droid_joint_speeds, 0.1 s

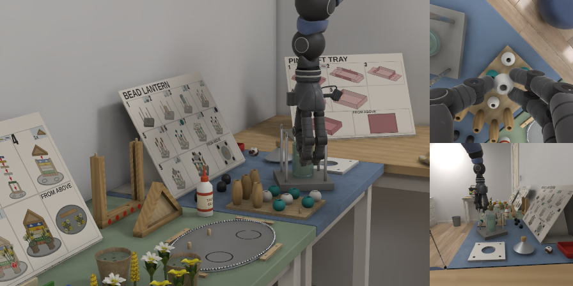R joints -28 124 11 132 -54 9 45, 528 -456 120, 1 1 -100, -21 98 1, 19, tips 0 -21 176, 15 20 177, -15 20 178. Torso joints 643. Base. Camera 729 1198 538, 1 -97 -23, -100 -1 -2

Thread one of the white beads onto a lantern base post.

[0.61, -0.23, -0.41, -0.10, -0.28, 0.18, -0.42, 0.97, 0.000, 0.000, 0.000, 0.000, 0.000, 0.000, 0.000, 0.000, 0.000, 0.002, 0.000, 0.000, 0.00]
